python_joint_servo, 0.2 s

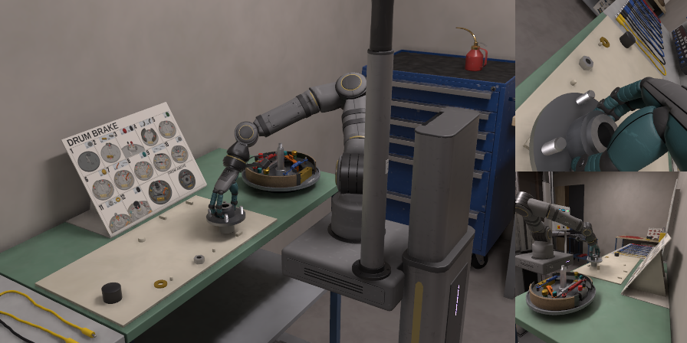R joints 67 54 86 123 -28 41 -54, 389 132 936, 0 1 -100, 11 99 1, 41, tips 12 11 105, 20 64 105, 5 66 106. Torso joints 548. Base. Camera -597 1320 1689, 55 -74 -38, -81 -58 -3
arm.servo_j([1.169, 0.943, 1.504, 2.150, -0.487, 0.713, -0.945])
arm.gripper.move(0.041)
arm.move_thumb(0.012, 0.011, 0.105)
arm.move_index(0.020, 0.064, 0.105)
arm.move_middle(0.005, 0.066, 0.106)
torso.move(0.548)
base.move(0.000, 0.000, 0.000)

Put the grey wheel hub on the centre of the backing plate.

arm.servo_j([1.230, 0.910, 1.588, 2.050, -0.430, 0.821, -0.919])
arm.gripper.move(0.026)
arm.move_thumb(0.015, 0.046, 0.094)
arm.move_index(0.018, 0.046, 0.101)
arm.move_middle(0.005, 0.047, 0.099)
